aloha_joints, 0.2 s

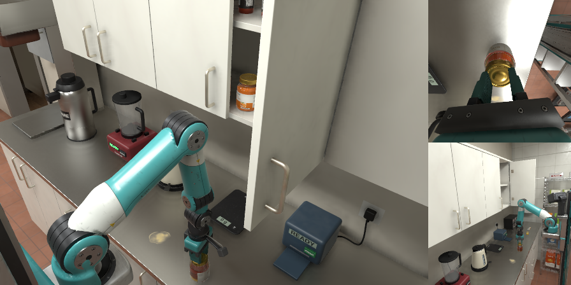R joints 9 55 125 0 0 69, 568 -155 111, 0 0 -100, -98 -20 0, 34. Torso joints 938. Camera 38 -666 1064, 63 54 -56, 65 -76 1
[0.159, 0.959, 2.188, 0.001, -0.008, 1.211, 0.36, 0.938]

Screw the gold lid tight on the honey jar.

[0.160, 1.005, 2.169, 0.001, -0.035, 1.214, 0.36, 0.938]
